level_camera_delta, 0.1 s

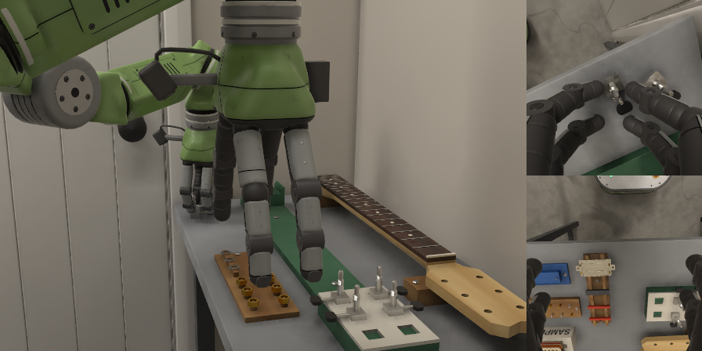R -2 166 479, 0 100 0, -24 0 97, 126, tips 18 -74 147, 18 74 147, -18 74 147, -18 -74 147. L -111 333 1115, -3 99 13, 19 -13 97, 18, tips 19 17 146, 18 -17 147, -18 -17 147, -18 17 146. Base. Camera 1222, 0 24 97, 100 0 0

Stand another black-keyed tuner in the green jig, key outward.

R500500500500500500500 L500500500500500500494t500496500i500506500m500505500r500496500 B500500500
